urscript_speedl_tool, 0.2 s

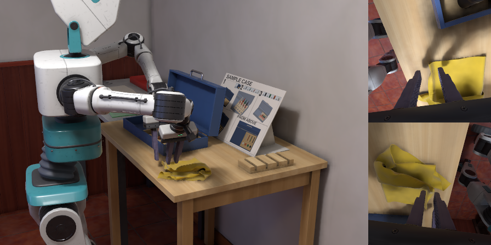R -43 676 1653, -15 90 41, -93 1 -36, 20. L -81 701 1749, 6 99 -14, 93 0 36, 40. Base. Camera 744, 0 31 95, 100 0 0

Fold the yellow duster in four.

speedl(in_tool([-0.061, -0.050, -0.076, -0.17, -0.01, -0.38]), a=5) # right
rq_move(176) # right
speedl(in_tool([-0.007, -0.001, -0.105, -0.07, 0.00, -0.42]), a=5) # left
rq_move(175) # left
set_base([0.000, 0.000, 0.00])
